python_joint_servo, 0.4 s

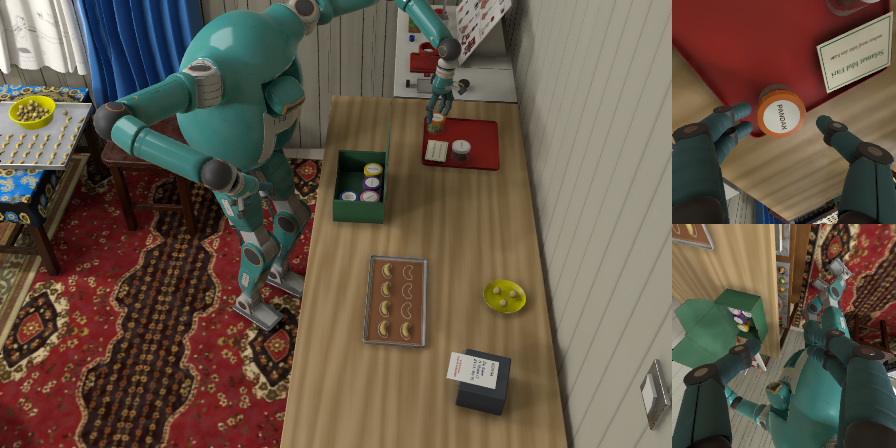R joints 108 114 -105 105 142 -78 145, 335 -381 252, -3 61 -79, -79 -50 -35, 52, tips 0 -35 146, 12 34 147, -12 34 147. L joints 73 84 -78 91 -75 67 -75, 455 404 68, -1 -17 -99, -7 -98 17, 72, tips 0 45 145, 12 -44 147, -12 -44 147. Torso joints 475. Base. Camera 1277 -1428 1573, -39 58 -71, 83 55 0
right.servo_j([1.888, 1.983, -1.830, 1.840, 2.487, -1.364, 2.525])
right.gripper.move(0.052)
right.move_thumb(0.000, -0.035, 0.146)
right.move_index(0.012, 0.034, 0.147)
right.move_middle(-0.012, 0.034, 0.147)
left.servo_j([1.265, 1.469, -1.363, 1.590, -1.309, 1.166, -1.306])
left.gripper.move(0.072)
left.move_thumb(0.000, 0.045, 0.145)
left.move_index(0.012, -0.044, 0.147)
left.move_middle(-0.012, -0.044, 0.147)
torso.move(0.475)
base.move(0.000, 0.000, 0.000)

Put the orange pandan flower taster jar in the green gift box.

left.servo_j([1.233, 1.446, -1.371, 1.574, -1.325, 1.127, -1.313])
left.gripper.move(0.073)
left.move_thumb(0.000, 0.046, 0.145)
left.move_index(0.012, -0.045, 0.147)
